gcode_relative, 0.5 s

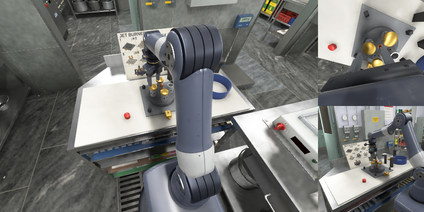R 559 28 158, 0 1 -100, 59 -81 0, 55. Base. Head -14 52. Camera 14 136 647, 60 -15 -79, -24 -97 0

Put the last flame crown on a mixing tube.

G91 G1 X34.8 Y-98.1 Z23.8 A1.3 B-1.8 C-13.9 S63.0
